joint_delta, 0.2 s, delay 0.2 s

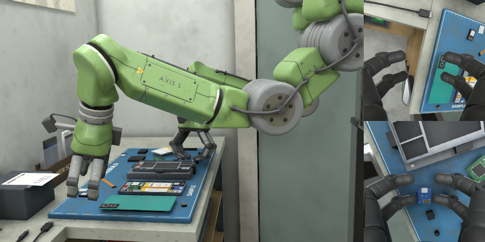R joints -4 -23 29 106 64 -134 76, 379 -117 24, 7 24 -97, 96 -29 0, 26, tips 18 -21 131, 18 21 131, -18 21 131, -18 -21 131. L joints 20 -14 54 75 63 -128 133, 515 282 99, 29 -20 -94, 18 -95 26, 54, tips 18 35 135, 18 -35 135, -18 -35 135, -18 35 135. Torso joints 783. Base. Camera 195 910 349, 19 -96 -19, -98 -19 -5

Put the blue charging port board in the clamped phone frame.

R500500500500500500500489t500504500i500496500m500496500r500504500 L500500500500500500500501t500500500i500500500m500500500r500500500 B500500500
